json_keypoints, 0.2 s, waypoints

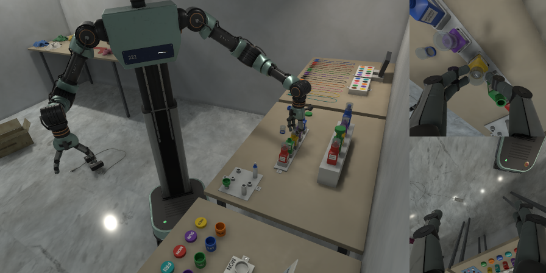R 410 -386 222, 0 0 -100, -21 98 0, 126, tips 0 -75 146, 12 74 147, -12 74 147. L 355 638 110, -7 1 -100, 100 1 -7, 28, tips 0 23 145, 12 -22 147, -12 -22 147. Base. Camera 1419 -7 897, -82 14 -55, 23 97 -9
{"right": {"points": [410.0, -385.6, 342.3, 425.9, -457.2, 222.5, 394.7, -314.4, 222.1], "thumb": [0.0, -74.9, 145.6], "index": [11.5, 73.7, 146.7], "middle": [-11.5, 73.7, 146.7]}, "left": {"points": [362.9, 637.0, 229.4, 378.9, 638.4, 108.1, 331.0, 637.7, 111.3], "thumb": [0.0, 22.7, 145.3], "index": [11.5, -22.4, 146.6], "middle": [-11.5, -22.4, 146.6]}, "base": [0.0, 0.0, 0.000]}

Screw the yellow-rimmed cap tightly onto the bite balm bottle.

{"right": {"index": [11.5, 73.6, 146.8], "middle": [-11.5, 73.6, 146.8]}, "left": {"points": [362.4, 639.6, 229.2, 373.8, 643.2, 108.1, 334.6, 634.8, 110.9], "thumb": [0.0, 17.4, 145.3], "index": [11.5, -17.4, 146.6], "middle": [-11.5, -17.5, 146.6]}, "base": [0.1, 0.2, 0.000]}
